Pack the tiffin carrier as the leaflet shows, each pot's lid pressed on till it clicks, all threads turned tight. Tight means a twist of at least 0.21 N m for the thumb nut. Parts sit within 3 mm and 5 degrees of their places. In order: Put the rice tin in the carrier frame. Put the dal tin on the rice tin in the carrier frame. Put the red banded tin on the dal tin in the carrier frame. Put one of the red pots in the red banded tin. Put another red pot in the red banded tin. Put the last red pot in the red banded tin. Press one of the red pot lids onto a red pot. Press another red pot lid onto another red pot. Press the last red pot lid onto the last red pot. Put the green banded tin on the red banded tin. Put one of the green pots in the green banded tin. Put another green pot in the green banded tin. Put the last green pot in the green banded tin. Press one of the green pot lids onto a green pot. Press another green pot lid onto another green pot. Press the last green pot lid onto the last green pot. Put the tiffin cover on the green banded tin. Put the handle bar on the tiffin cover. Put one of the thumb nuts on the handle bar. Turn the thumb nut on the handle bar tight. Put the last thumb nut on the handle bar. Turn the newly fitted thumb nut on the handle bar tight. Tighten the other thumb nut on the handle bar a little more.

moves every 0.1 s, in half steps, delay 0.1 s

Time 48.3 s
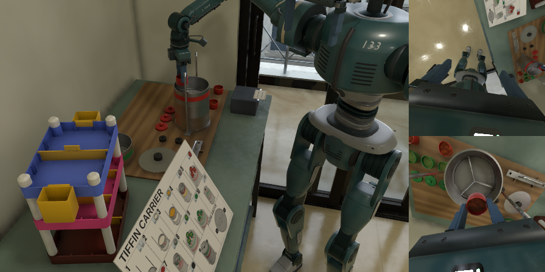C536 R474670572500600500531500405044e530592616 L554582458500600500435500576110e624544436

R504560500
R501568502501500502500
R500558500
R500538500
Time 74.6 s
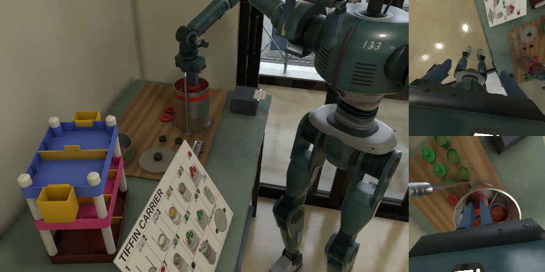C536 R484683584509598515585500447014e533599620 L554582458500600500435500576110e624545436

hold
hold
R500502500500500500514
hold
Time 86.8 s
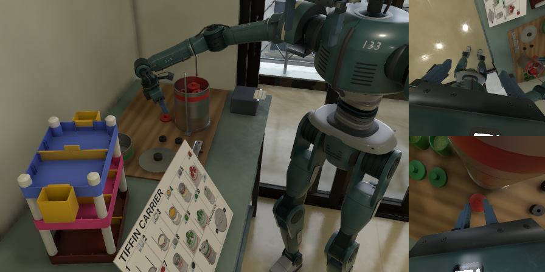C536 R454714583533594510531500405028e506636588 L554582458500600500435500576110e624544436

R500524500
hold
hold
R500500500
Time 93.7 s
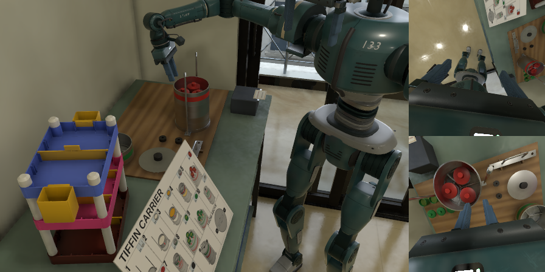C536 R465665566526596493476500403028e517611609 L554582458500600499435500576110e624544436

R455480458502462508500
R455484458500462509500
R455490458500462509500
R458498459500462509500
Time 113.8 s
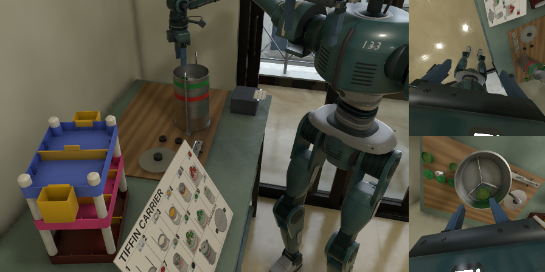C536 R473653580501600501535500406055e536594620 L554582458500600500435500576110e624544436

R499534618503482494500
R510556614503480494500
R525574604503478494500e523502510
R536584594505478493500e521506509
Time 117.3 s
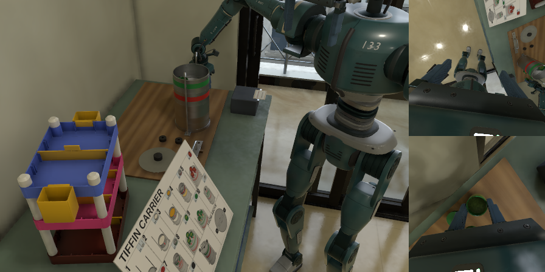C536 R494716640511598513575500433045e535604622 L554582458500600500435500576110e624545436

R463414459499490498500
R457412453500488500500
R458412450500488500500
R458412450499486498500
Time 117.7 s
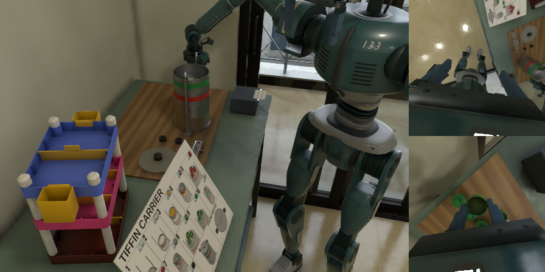C536 R487699632511598514578500438045e541598623 L554582458500600499435500576110e624544436

R458414450499484498500
R457414448500484500500e497500499
R458414445498486501500
R460416442497486499500
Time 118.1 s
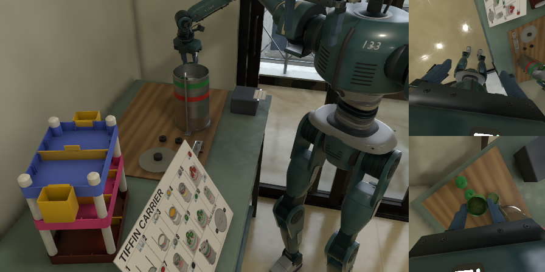C536 R478680622509598515585500447045e542595623 L554582458500600499435500576110e624544436

R465420437499484498500
R468422431500484500500
R482430423500486500500
R500444414499488498500
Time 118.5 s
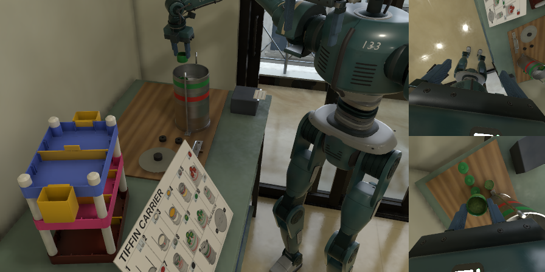C536 R471662609507599516590500457045e539596622 L554582458500600499435500576110e624545436

R523464411499492498500e493512499
R548486414500496500500
R559502431
R557510454
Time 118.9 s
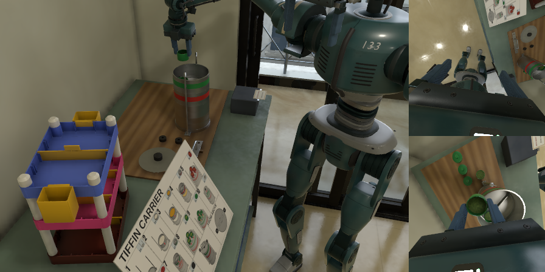C536 R476654591506598516593500463045e537597621 L554582458500600499435500576110e624545436

R541512474
R517508489497500499500
R504502498
hold
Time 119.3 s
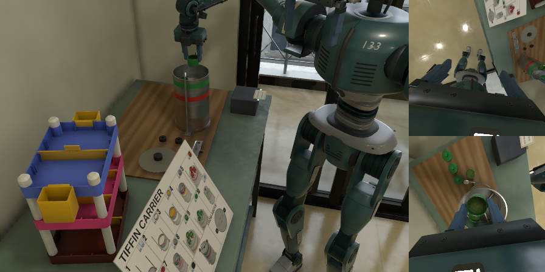C536 R484656585506598516593500463045e540595622 L554582458500600500435500576110e624545436

hold
R499520498
R496540497
R497560499
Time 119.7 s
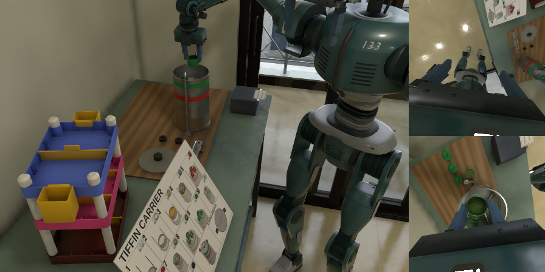C536 R484657585506599516593500463045e540595622 L554582458500600500435500576110e624545436

R498566501
R500556500
R500536500
R500524500
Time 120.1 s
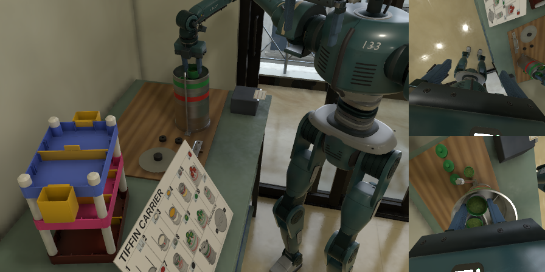C536 R484669584507599516593500463045e537596621 L554582458500600500435500576110e624545436

R500518500
R500510500
hold
hold
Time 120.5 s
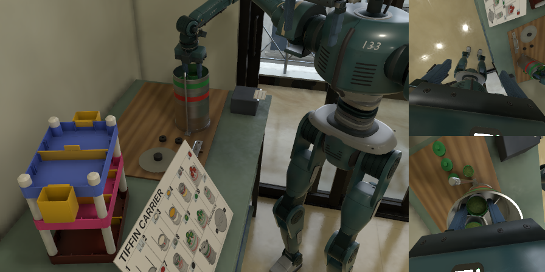C536 R484673584507599516593500462045e536596621 L554582458500600500435500576110e624545436

R500502500500500500510
hold
hold
hold
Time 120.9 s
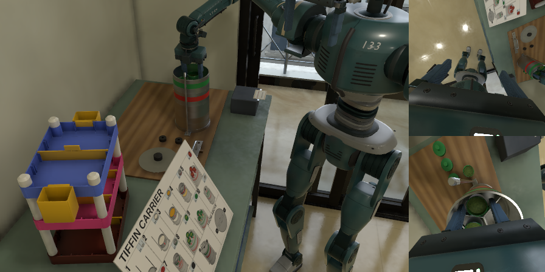C536 R484674584506599516593500462055e536596621 L554582458500600500435500576110e624545436

R500484500
R500460500
R499430503496502502500e523494510
R501406511493506504500e534492514
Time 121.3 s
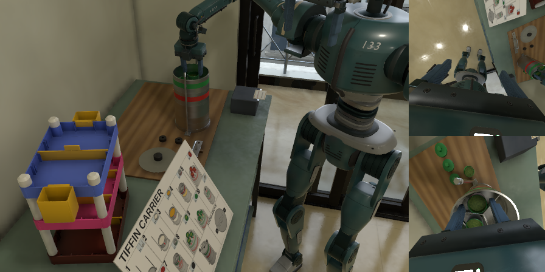C536 R484668584506599516593500462055e537596621 L554582458500600500435500576110e624545436

R500402530490510503500
R501414554488512504500
R501440579488512507500
R499474598488512507500
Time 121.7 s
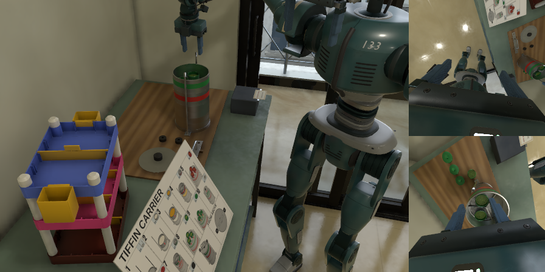C536 R484649592504600508590500456055e546593624 L554582458500600500435500576110e624544436

R499510598488512507500
R498544582488510507500e535514511
R500572556489510508500e526524511
R502596530489512508500e521526509
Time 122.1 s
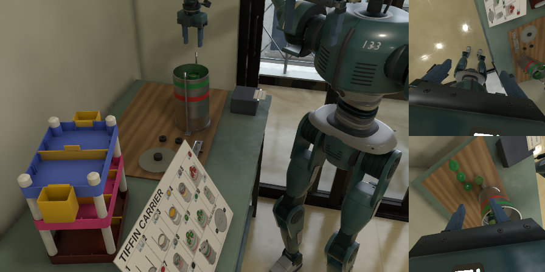C536 R483653611499600498586499449055e557593627 L554582458500600500435500576110e624544436

R506610511489514508500e515524508
R508614498489512508500e508528507
R509614491489512510500e503528505
R509614486489512510500e500530504
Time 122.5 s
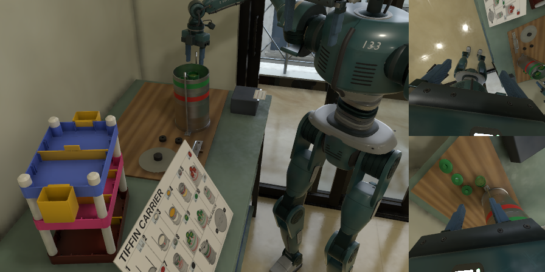C536 R484676612493599489581499442055e559599629 L554582458500600500435500576110e624544436

R508614485489512510500
R508610485489510510500
R509598486490508507500
R507578487494506505500
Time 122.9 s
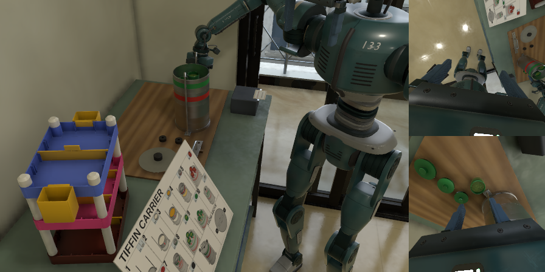C536 R486700609485597482576500435055e557605629 L554582458500600500435500576110e624545436

R504550491497504504500
R503522496
hold
hold
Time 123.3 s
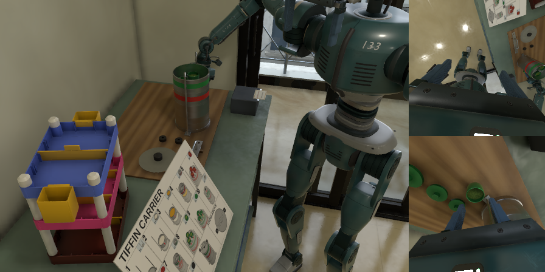C536 R486709608483597481574500433055e554608629 L554582458500600500435500576110e624545436

R502522504e496514500
R503544505e486526498
R501550502
R500540500
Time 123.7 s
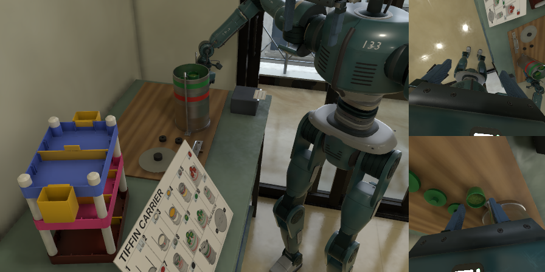C536 R487715608483597481574500433055e553611629 L554582458500600500435500576110e624544436

R500522500
hold
hold
R501500502500500500485
hold
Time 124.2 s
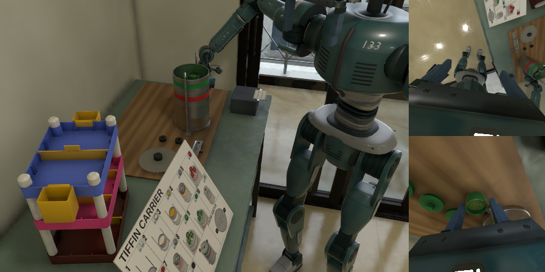C536 R487719608483597481574500433055e550613628 L554582458500600500435500576110e624544436

R500500500
hold
R500494500
R499472503500500500494
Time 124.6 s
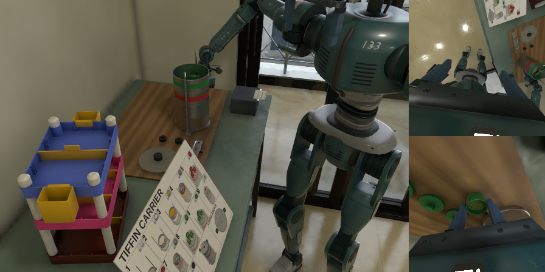C536 R487719608483597481574500433045e550613628 L554582458500600500435500576110e624544436

R497444504500496500500
R497418506500482500500
R493402513500470500500e545480508
R492402515500462500500e539490506
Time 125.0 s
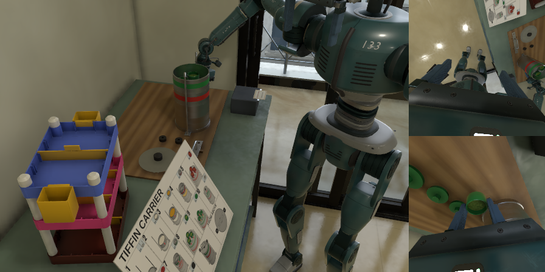C536 R486708609484597480578500437045e554609629 L554582458500600500435500576110e624544436

R492408515499460498500
R494414514497458499500
R494418514497458499500
R493420513500460500500
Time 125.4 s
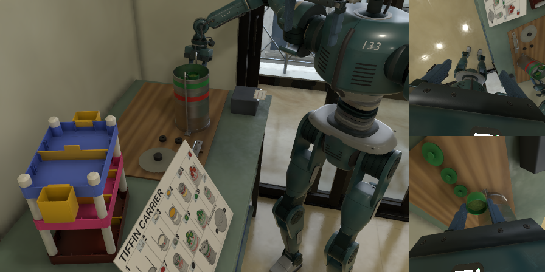C536 R485688613490597476592500461045e560606630 L554582458500600500435500576110e624545436

R494422510500460500500e497494499
R496424509499460498500e495494498
R497424506499460498500e487494498
R498424501499460498500e485492497
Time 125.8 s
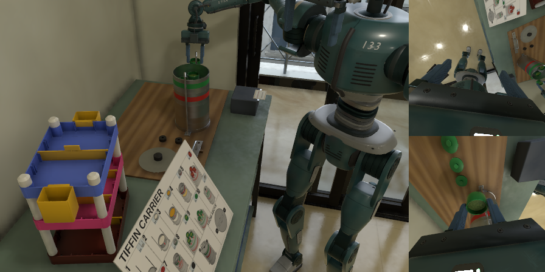C536 R484672615497597474600500490045e560605630 L554582458500600500435500576110e624545436

R501422493500460500500
R505424484500460500500
R508426473500460500500
R513436457499460498500
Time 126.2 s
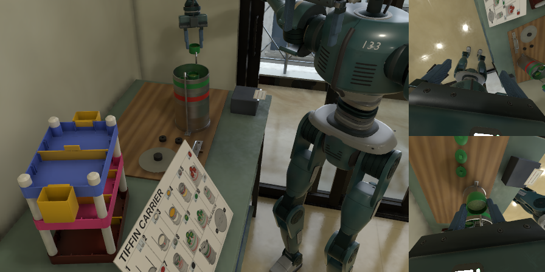C536 R484655614505597475598500520045e558602629 L554582458500600500435500576110e624545436

R519446441499460498500
R523462423499460498500e490502498
R525478410500460500500e489494497
R521496398498468501500e486484494
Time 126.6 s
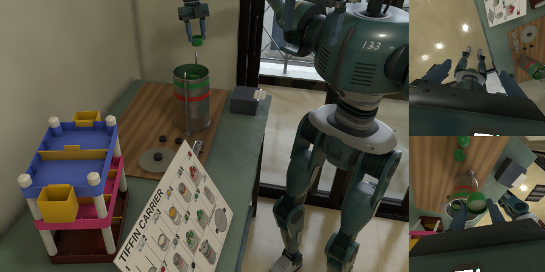C536 R489644603512597478588500547045e556600628 L554582458500600500435500576110e624544436

R516514392497478499500
R502536393
R491552401500498500500
R484554422500500500500
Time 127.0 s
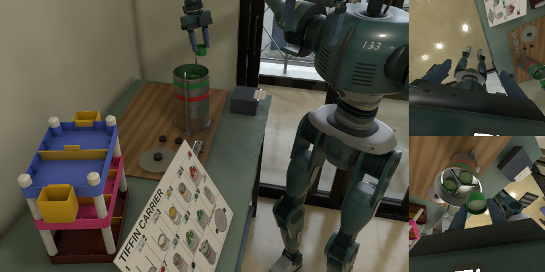C536 R492646581516597480579500562045e550599627 L555582458500600500435500576110e624545436

R484544448
R489526474
hold
hold
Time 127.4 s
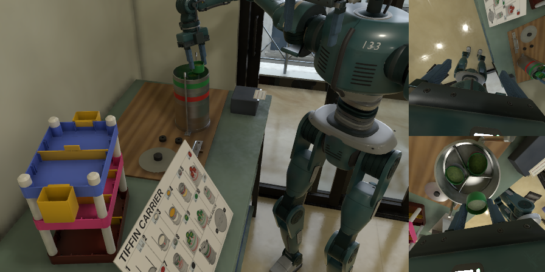C536 R489655569516597480579500562045e542601624 L554582458500600500435500576110e624545436

hold
R499520503
R498542505
R498562505
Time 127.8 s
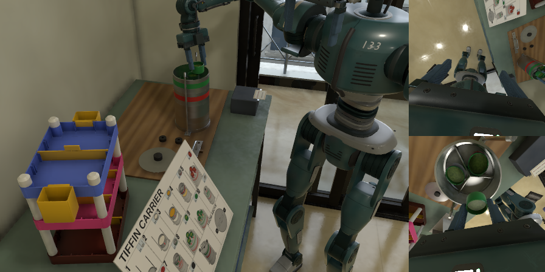C536 R489657569516597480579500562045e542601624 L554582458500600500435500576110e624545436

R499568503
R501558502
R501540502
R500526500
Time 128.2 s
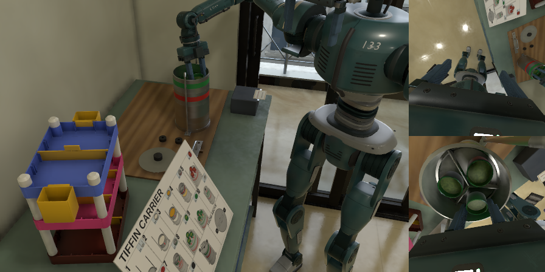C536 R489670570517596479579500562045e540601624 L554582458500600500435500576110e624545436

R500518500
R500510500
hold
hold
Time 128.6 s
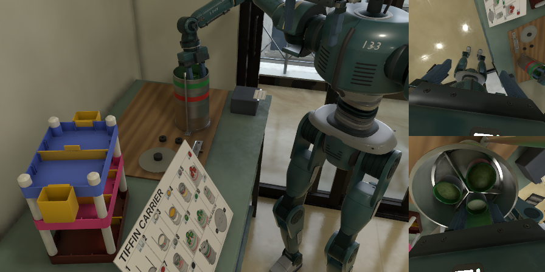C536 R489674570516597479579500562045e540601623 L555582458500600500435500576110e624544436

R500504500500500500500
hold
R500500500
hold
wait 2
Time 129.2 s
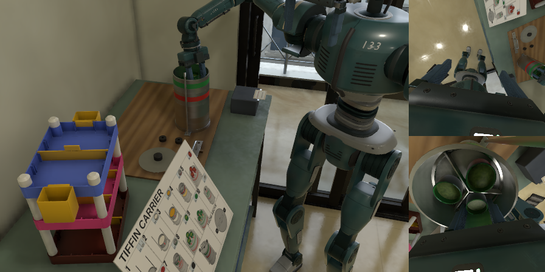C536 R489674570516597479579500562045e540601623 L554582458500600500435500576110e624545436

R500500500500500500510
hold
hold
hold
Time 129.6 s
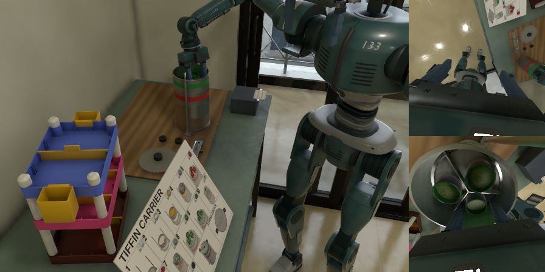C536 R489674570516597479579500562055e540601623 L554582458500600500435500576110e624545436

hold
R498484501
R496462502
R481450519503508501500
R459448542504516503500
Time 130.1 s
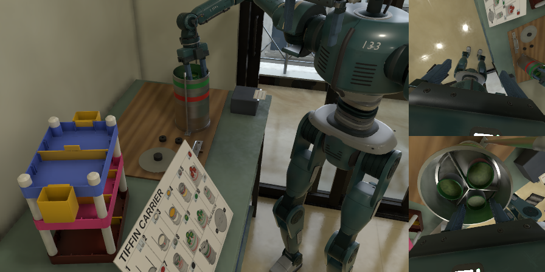C536 R489669570516597479579500561055e540600624 L554582458500600500435500576110e624545436

R438448567506524503500
R424450583507530505500
R428472590509532504500e486504494
R438498593509532504500e486510496
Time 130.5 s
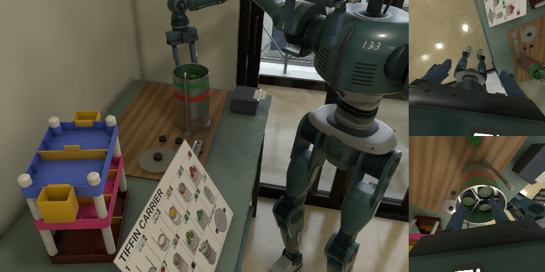C536 R475658584509598481589501546055e540600623 L554582458500600500435500576110e624545436

R458538592511532503500
R477572589514536504500
R496598583514538504500
R507610578514538504500
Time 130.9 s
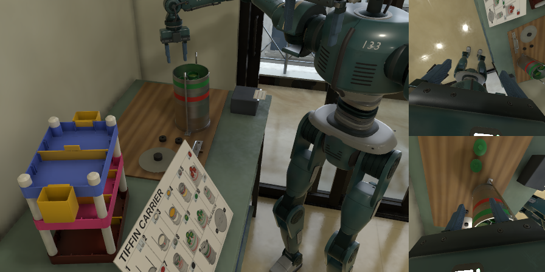C536 R467668603503599487598500522055e538601623 L554582458500600500435500576110e624544436

R511614573513538502500
R513614572512538501500
R515610571512534501500
R514606570512530501500
